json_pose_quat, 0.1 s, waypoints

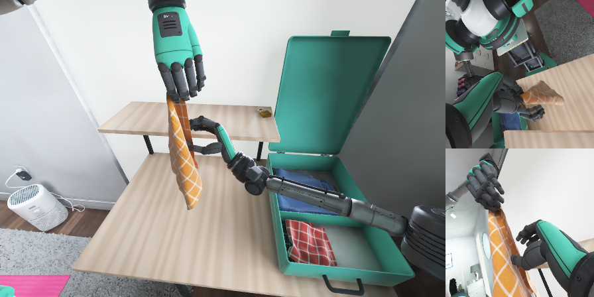R 461 142 419, -3 100 4, 71 -1 70, 35, tips 15 22 125, 21 72 126, 4 72 126, -12 72 122, -27 74 110. L 436 139 542, 31 3 -95, 90 32 30, 0, tips 14 -51 120, 21 -58 126, 4 -52 123, -12 -51 122, -27 -52 109. Base. Head 6 37. Camera 98 9 675, 77 8 -63, 11 -99 0
{"right": {"position": [0.461, 0.142, 0.419], "rotation": [0.289, -0.257, -0.642, -0.662], "gripper": 0.035, "thumb": [0.015, 0.022, 0.125], "index": [0.021, 0.072, 0.126], "middle": [0.004, 0.072, 0.126], "ring": [-0.012, 0.072, 0.122], "little": [-0.027, 0.074, 0.110]}, "left": {"position": [0.436, 0.139, 0.542], "rotation": [0.117, 0.575, 0.803, 0.102], "gripper": 0.000, "thumb": [0.014, -0.051, 0.120], "index": [0.021, -0.058, 0.126], "middle": [0.004, -0.052, 0.123], "ring": [-0.012, -0.051, 0.122], "little": [-0.027, -0.052, 0.109]}, "base": [0.000, 0.000, 0.000], "head": [0.107, 0.653]}

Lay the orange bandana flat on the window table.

{"right": {"position": [0.465, 0.137, 0.396], "rotation": [0.296, -0.251, -0.645, -0.659], "index": [0.021, 0.071, 0.126], "middle": [0.004, 0.071, 0.125], "ring": [-0.012, 0.071, 0.122], "little": [-0.027, 0.073, 0.110]}, "left": {"rotation": [0.118, 0.573, 0.805, 0.100], "thumb": [0.018, -0.066, 0.111], "index": [0.020, -0.041, 0.119], "middle": [0.004, -0.047, 0.121], "little": [-0.028, -0.053, 0.109]}, "base": [0.000, -0.001, 0.000], "head": [0.108, 0.655]}
